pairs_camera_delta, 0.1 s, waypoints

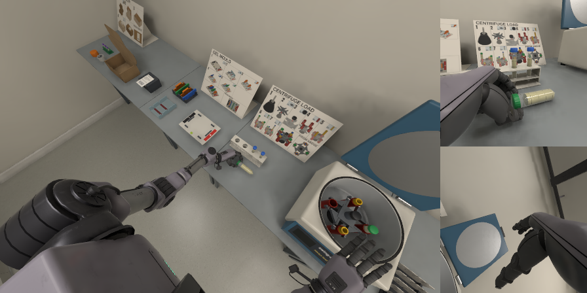R 394 304 449, 90 -21 37, 0 -86 -51, 96, tips 15 -12 123, 26 105 124, 5 106 125, -16 106 122, -40 102 103. L 111 99 961, 61 55 58, -63 77 -7, 31, tips 16 -24 124, 23 -71 125, 5 -70 125, -11 -40 66, -27 -37 59. Base. Camera 930, 0 -43 -90

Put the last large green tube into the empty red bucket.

R: position x=+0 y=+0 z=+0 rotation rx=-0.1 ry=-0.2 rz=+0.4 index index_x=+0 index_y=+0 index_z=+0 ring ring_x=+0 ring_y=+0 ring_z=+0 | L: position x=+0 y=+0 z=+0 rotation rx=+0.2 ry=-0.1 rz=-0.1 grip=-16 thumb thumb_x=+0 thumb_y=-9 thumb_z=-2 index index_x=+0 index_y=+3 index_z=+0 middle middle_x=+0 middle_y=+5 middle_z=-2 ring ring_x=+0 ring_y=+0 ring_z=-2 little little_x=+0 little_y=+0 little_z=-1 | base forward=+0 left=+0 turn_left=+0.0
